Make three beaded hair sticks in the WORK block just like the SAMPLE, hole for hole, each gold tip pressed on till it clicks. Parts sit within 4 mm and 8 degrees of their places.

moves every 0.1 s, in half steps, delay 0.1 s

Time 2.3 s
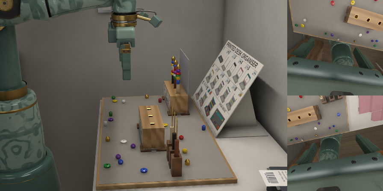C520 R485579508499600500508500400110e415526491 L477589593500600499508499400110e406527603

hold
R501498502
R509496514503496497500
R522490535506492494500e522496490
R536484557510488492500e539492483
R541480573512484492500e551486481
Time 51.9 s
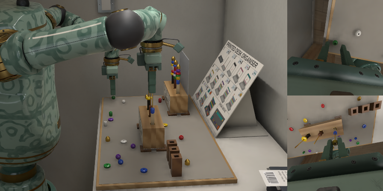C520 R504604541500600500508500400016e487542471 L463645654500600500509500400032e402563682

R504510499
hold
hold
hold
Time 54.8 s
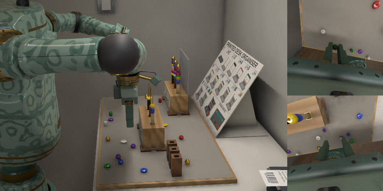C520 R485627524500600500508500400037e484552455 L474629626500600500509500400015e422570679

R440568436 L535456410
R442566440 L535456410
R451556449 L535454410
R464540463 L536454412
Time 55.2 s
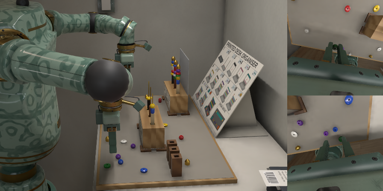C520 R473641511500600500508500400037e479563443 L482620607500600501509501400015e442569671

R480520479 L536454412
L534456413
L533454411
L536454412
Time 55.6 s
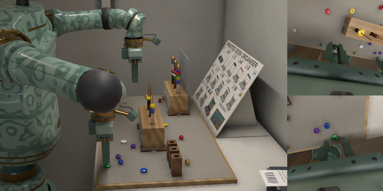C520 R469645507500600500508500400037e476567439 L490610589500600501509501400015e460563657

L536454412e553472419
R498500501 L535456410
R498500501 L535460410
L534470413
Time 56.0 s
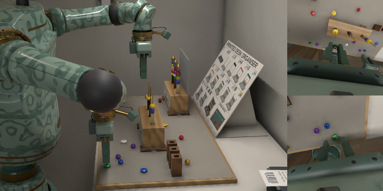C520 R469645507500600499508499400037e476567439 L497601570500600501509501400015e472555639

L526492432
L517512456
L507514483
hold
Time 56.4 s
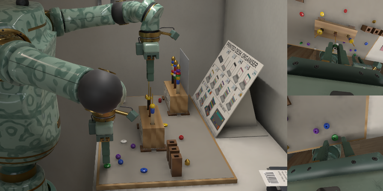C520 R469645507500600499508499400037e476567439 L503600557500600501509501400015e477553625

hold
L500500500
hold
L498502501
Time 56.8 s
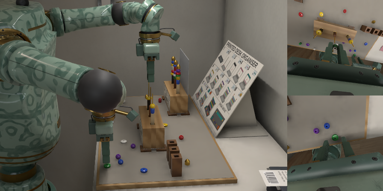C520 R469645507500600499508499400037e476567439 L503600557500600500509500400015e477553624

L496512499
L494524500e501526504
L498524501
L505518503
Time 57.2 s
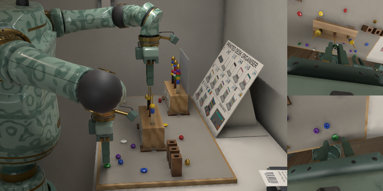C520 R469645507500600499508499400037e476567439 L502604557500600500509500400015e478556624

L505512503
L502510499
L500508500
hold
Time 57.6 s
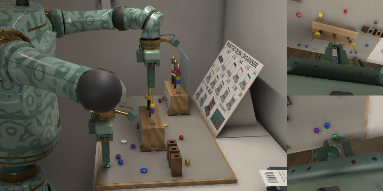C520 R469645507500600500508499400037e476567439 L503606557500600500509500400015e478558624

hold
L498496501
L498484501
L497472499
L496470499
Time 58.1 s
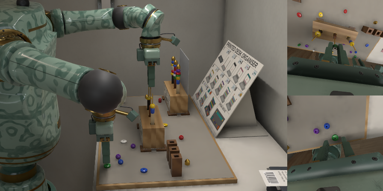C520 R469645507500600499508499400037e476567439 L503604557500600500509500400015e478557624

L496480499
hold
hold
hold
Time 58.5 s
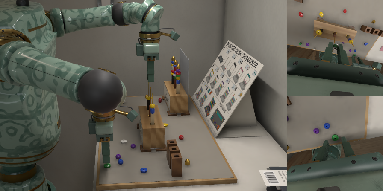C520 R469645507500600499508499400037e476567439 L503600557500600500509500400015e477554624

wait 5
L496512501
L494526500
L496526501
L503518501
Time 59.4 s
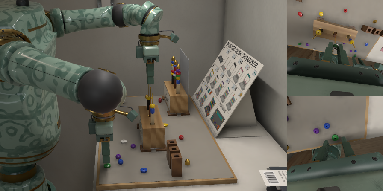C520 R469645507500600499508499400037e476567439 L502603557500600500509500400015e478556625

L505512503
L503510501
hold
hold
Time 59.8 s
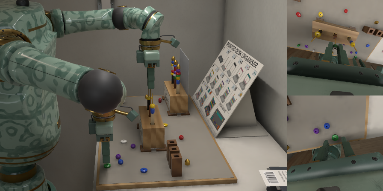C520 R469645507500600499508499400037e476567439 L503606557500600500509500400015e478558625

hold
L500520500
R500502500 L500544500e500540500
R500516500 L497560499
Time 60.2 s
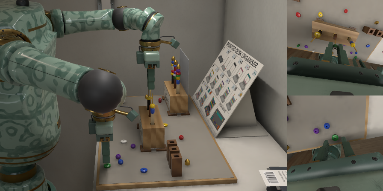C520 R469645507500600499508499400037e476567439 L503608557500600500509500400015e478559625

R500530500 L497560499
R500530500 L497546499
R500524500 L498530501
R500512500 L498514501
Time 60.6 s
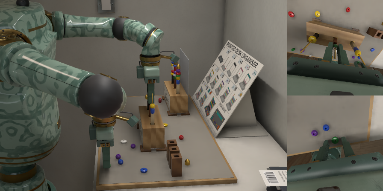C520 R470650507500600499508499400037e476571439 L503620557500600500509500400015e477568625

R500504500 L498506501
hold
hold
R498498501500500500464 L500500500500500500512
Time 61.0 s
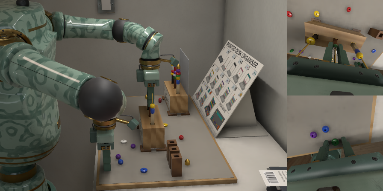C520 R470652507500600499508499400037e476572439 L503622557500600500509500400015e477570625

hold
hold
hold
R500496500 L498494501
R503482501 L498476501
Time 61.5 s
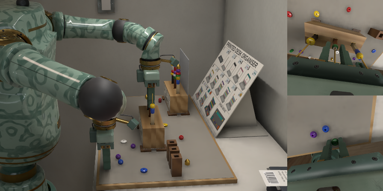C520 R470652507500600499508499400020e476572439 L503622557500600500509500400027e477570625

R509462508 L498454501
R523442524 L499428504e503454501
R538430538 L501408510500500500509
R547428545 L503402527
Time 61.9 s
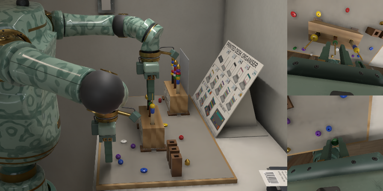C520 R472644509500600500508500400020e477567441 L503613558500600500509500400027e477564625

R548428549 L505412545
R549428551 L507448570
R551428550 L507488589e473508570
R551428550 L509524594
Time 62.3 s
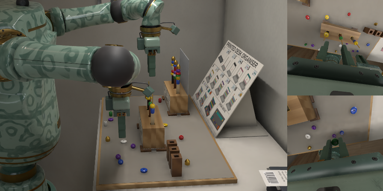C520 R482629519500600500508500400020e482555450 L504596567501600500509500400036e475552632

R550428548 L509548590
R550428548 L509562583
R548430549 L507570578
R548430549 L505576572
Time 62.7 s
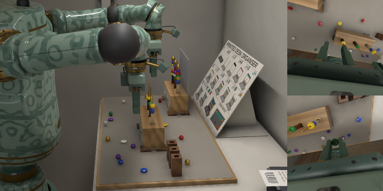C520 R493614530500600500508500400020e485546459 L506605586500600500509500400036e468560647

R547432545 L505580566
R538442538 L504586556e465564529
R527460525 L503590547
R515478512 L502596537
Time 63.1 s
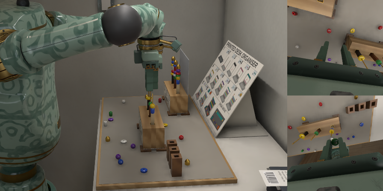C520 R503600539500600500508500400020e486538469 L507622600500600500508500400036e460573655

L503594527
L501580515
R498500501 L500556506
R498500501 L498528501
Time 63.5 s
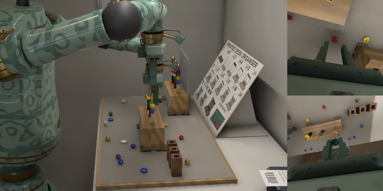C520 R505597541500600500508500400020e486537471 L507642606500600500509500400036e455584656

hold
L500500500
hold
R497504499
R496522499
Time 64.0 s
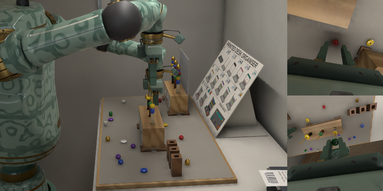C520 R505597541500600500508500400020e486537472 L507645606500600500509500400036e455586656

R494540500
R498538501
R504524499
R504514499
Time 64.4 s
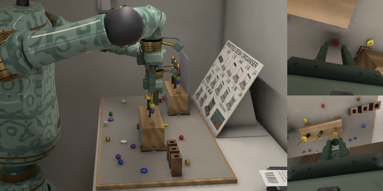C520 R504604541500600500508500400020e487540472 L507645606500600500509500400036e455586656

R502508499
R500504500
hold
hold
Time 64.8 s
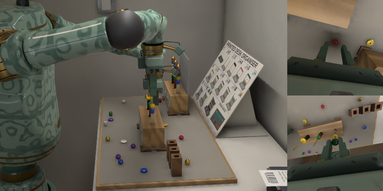C520 R505606541500600500508500400020e487542472 L507645606500600500509500400036e455586656

hold
R499516498 L497516499
R497530499e506528498 L499530498
R498534501e506530498 L500532500
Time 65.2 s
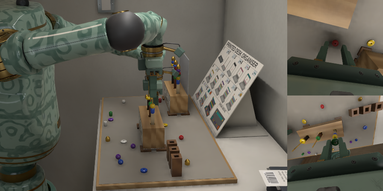C520 R505609541500600500508500400020e487543472 L507648606500600500509500400036e455587656

R498528501 L500522500
R498518501 L498512501
hold
hold
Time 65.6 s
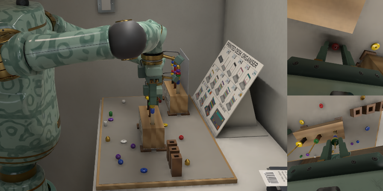C520 R505614541500600500508500400020e488548472 L507652606500600500509500400036e454589655

R499500498500500500511 L499498498500502500464
hold
L500500500500500500500
R498498501
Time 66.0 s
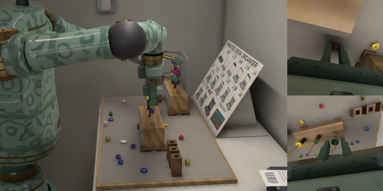C520 R505614541500600500508500400031e488548471 L507652606500600500508500400020e454589655

R496496501 L498496501
R487482500 L498478501
R477470495 L499454498
R470470479 L498426494
R469480460 L499406490
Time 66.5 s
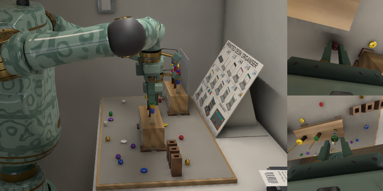C520 R502611541500600500508500400031e488545471 L508647606500600500508500400019e455587656

R467500435 L499398484
R464518417 L497398473
R461528410 L495400461
R461530410 L497404453e532446476
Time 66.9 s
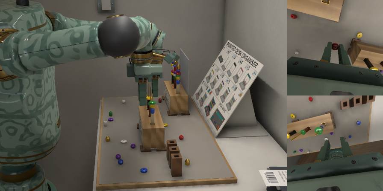C520 R496610528500600500508500400031e484544458 L507627603501600500508500400019e458576656

R460530408 L495414441
R460530408 L495422430
R460530408 L494434420
R462528412 L493446411
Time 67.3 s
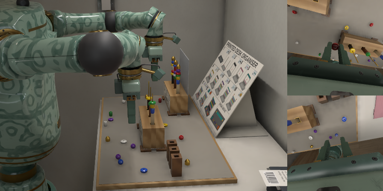C520 R488617509500600500508500400031e475549439 L507609591500600500508500400019e466564649

R467522429 L493456405
R477516451 L494466401e535474423
R489508474 L493478399
L493488397
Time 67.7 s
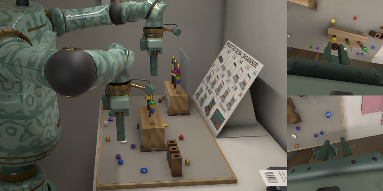C520 R481622494500600500509500400031e463553425 L506599571500600501508501400019e474555635

R500500500 L493494397
L493498399
L495500417497500499500e512504428
L495504441
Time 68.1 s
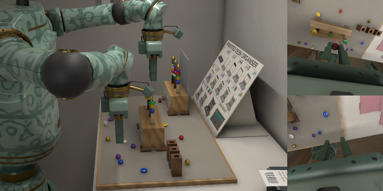C520 R481622493500600500508500400031e462554424 L505597549500600501508501400019e479551616

L496504470
hold
hold
hold
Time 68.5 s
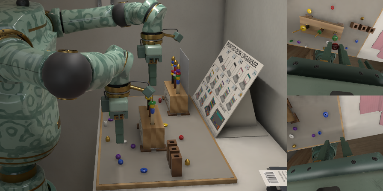C520 R481622493500600500508500400031e463554424 L504598541500600500508500400019e480552609

L496522499
L494542500
L498540501
L503522503
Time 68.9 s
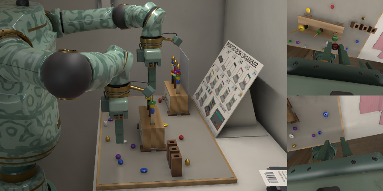C520 R481622493500600500508500400031e463554424 L503602541500600500508500400019e480555609

L503514503
L503510501
hold
hold
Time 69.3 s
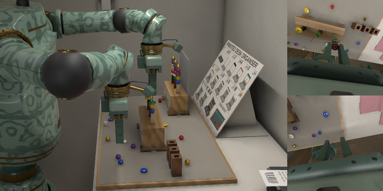C520 R481622493500600500508500400031e463554424 L504606541500600500508500400019e480558610

hold
L498510501
L498520501
L498524501
L497522499
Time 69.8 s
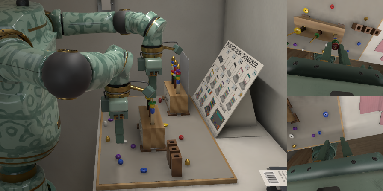C520 R481622493500600500508500400031e463554424 L504609541500600500508500400019e480559610

L497514499
L500506500500500500512
hold
hold
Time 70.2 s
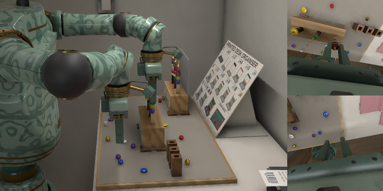C520 R481622493500600500508500400031e463554424 L504612541500600500508500400028e480562610

hold
R498500501500502500500 L498496501
R497508510500508500500 L500482500500498500500
R495518523500516500500 L510468503500494500500e499484498
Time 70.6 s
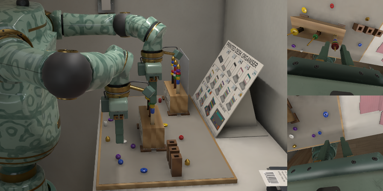C520 R481622493500600500507500400031e463554424 L504612541500600500508500400031e480562610

R495530535500526500500 L537472517500486500500e500488500
R495538546502534499500 L565486529500480500500e500496500
R494542551502538499500 L580510536500476500500
R492542551502538499500 L580530536500476500500
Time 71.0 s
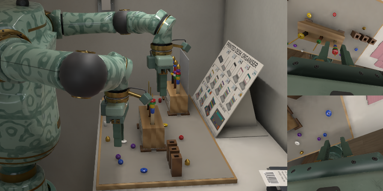C520 R480629501500600500487500401031e469556430 L514607545500600500519500402031e480559609

R491540549500538500500 L565556531499476498500
R491540549500538500500 L550576523499474498500
R492542551502538499500 L535590516499474498500
R493542549502536499500 L524596509501474497500
